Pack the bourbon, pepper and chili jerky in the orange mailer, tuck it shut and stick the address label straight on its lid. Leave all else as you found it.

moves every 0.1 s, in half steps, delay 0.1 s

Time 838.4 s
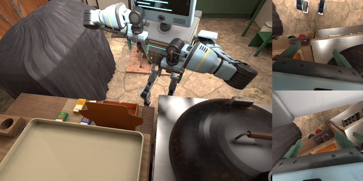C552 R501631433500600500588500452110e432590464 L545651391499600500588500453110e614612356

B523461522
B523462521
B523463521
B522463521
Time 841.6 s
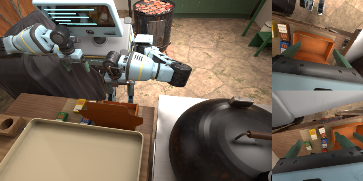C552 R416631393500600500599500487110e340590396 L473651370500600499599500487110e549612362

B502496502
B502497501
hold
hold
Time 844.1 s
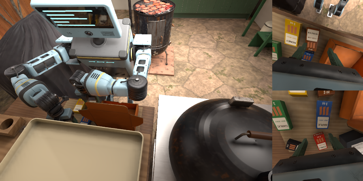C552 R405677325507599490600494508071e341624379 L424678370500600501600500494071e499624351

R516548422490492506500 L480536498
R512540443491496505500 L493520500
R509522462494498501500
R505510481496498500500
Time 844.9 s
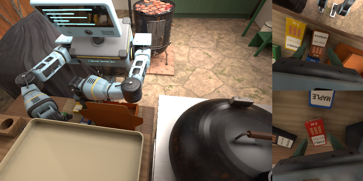C552 R408689307503598483599500514071e354630372 L419687369500600500600500496071e494628352

R500508500 L500508500
R500518500 L500520500500498500500
R499530498 L503530501
R498534497 L503536501
R499530498 L503532501
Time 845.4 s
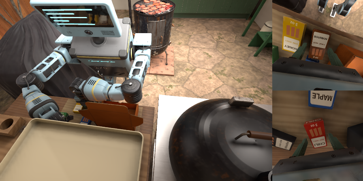C552 R408693307503598483599500514071e354632372 L419691369500600500600500497071e494630352

R500522500 L501522502500498500500
R500512500 L500510500
L500504500
hold
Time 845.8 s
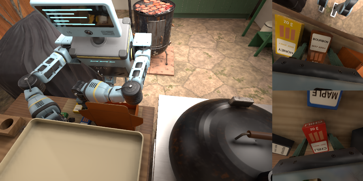C552 R408698306503598483599500514071e354634372 L419696369500600500600500498071e494633352

R500500500500500500480 L500500500500500500480
hold
L500500500
hold
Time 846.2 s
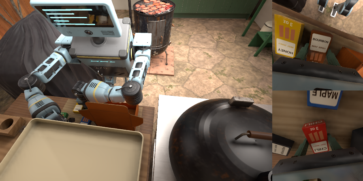C552 R408698306503598483599500514055e354634372 L419696369500600500600500498055e494633352

hold
R500502500500500500495 L500500500500500500495
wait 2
R498488501 L502486499
R499472505 L503468498
R498452520 L513444494500502500500
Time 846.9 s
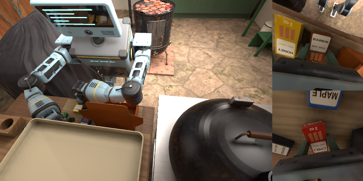C552 R408697306503598483599500514054e354634372 L419695369500600500600500498054e494633352

R495444538501500497500 L524428490e530456496
R490450560500502496500 L542422484501504502500e545452496
R484464582499504494500 L558424476501506502500
R487472594499506491500 L576436470503506501500
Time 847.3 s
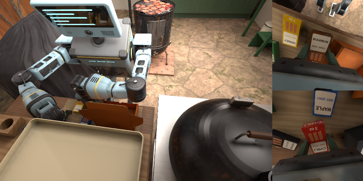C552 R407687315504598482599498514054e346629376 L425681367499600500600501496054e501624351

R492480598501508490500e436486546 L587454470503506501500
R501480598503512489500 L597472471
R512480596504516488500 L602488471502504499500
R531482589506518494500 L603502473
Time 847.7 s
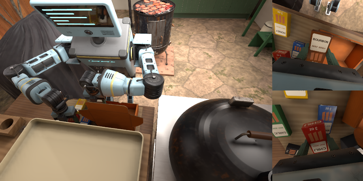C552 R405681336511598481599490507054e332626386 L444670361498600502600502492054e522620352

R552484578504520500500 L604508474502502499500
R576486559502518508500 L604508474502504499500e599506536
R588488540500516512500 L604508474
R592486521500512512500e600468441 L604508474499502498500
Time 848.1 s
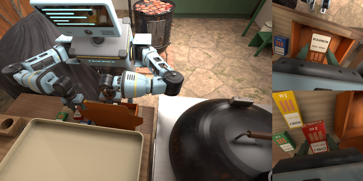C552 R415678353509598482599490493054e336623383 L467671355498600503599502489054e545623358

R594482504502508511500e609472448 L604506474
R595480491502504508500e609480457 L604502474
R596484481502502503500e602482468 L603502473499502498500
R593496476501502502500e598496476 L603502473
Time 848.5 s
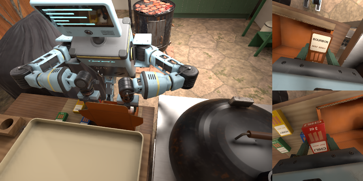C552 R436674355499598482599498486054e359617372 L490672350499600502599502488054e564625370

R587504478e592504482 L604502474498502497500
R564508482500500500500 L600502476496502498500
R538508489 L592502479497502499500
R517502494 L570500483
